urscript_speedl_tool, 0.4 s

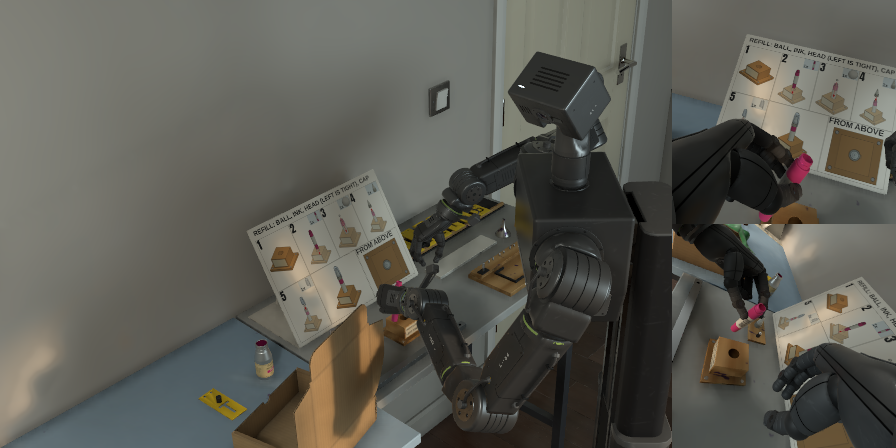R 155 1102 1777, 0 100 0, -99 0 -16, 20, tips 13 23 105, 20 55 105, 5 56 105, -9 33 55, -17 33 50. L 71 1120 1664, 20 58 79, 95 6 -29, 12, tips 13 -27 104, 20 -51 106, 5 -52 105, -8 -35 47, -18 -35 43. Base. Camera 1245, -3 49 87, 100 6 0

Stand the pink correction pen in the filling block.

speedl(in_tool([0.000, 0.000, 0.000, 0.00, 0.00, 0.00]), a=5) # right
rq_move(194) # right
set_thumb([0.000, 0.000, 0.000]) # right
set_index([0.000, 0.000, 0.000]) # right
set_middle([0.000, 0.000, 0.000]) # right
set_ring([0.000, 0.000, 0.000]) # right
set_little([0.000, 0.000, 0.000]) # right
speedl(in_tool([0.017, 0.009, 0.039, 0.09, 0.41, -0.19]), a=5) # left
rq_move(255) # left
set_thumb([0.000, 0.000, 0.000]) # left
set_index([0.000, 0.000, 0.000]) # left
set_middle([0.000, 0.000, 0.000]) # left
set_ring([0.000, 0.000, 0.000]) # left
set_little([0.000, 0.000, 0.000]) # left
set_base([0.000, 0.000, 0.000])
